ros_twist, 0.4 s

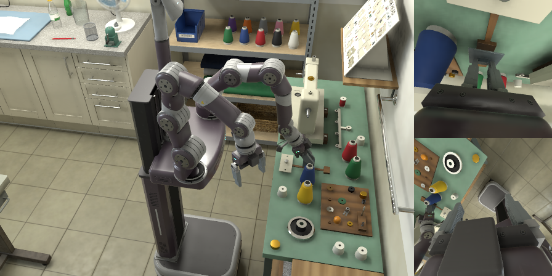R 298 -248 331, 13 -3 -99, -70 -71 -7, 94. L 529 145 55, 57 -2 -82, 4 100 1, 23. Base. Camera 405 -1246 1418, -18 72 -67, 98 21 -4

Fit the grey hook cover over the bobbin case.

right_twist: {linear: {x: 0.000, y: 0.000, z: 0.000}, angular: {x: 0.00, y: 0.00, z: 0.00}}
right_gripper: {position: 0.094}
left_twist: {linear: {x: -0.072, y: 0.067, z: 0.048}, angular: {x: -0.07, y: 0.12, z: 0.28}}
left_gripper: {position: 0.000}
cmd_vel: {linear: {x: 0.000, y: 0.000}, angular: {z: 0.000}}
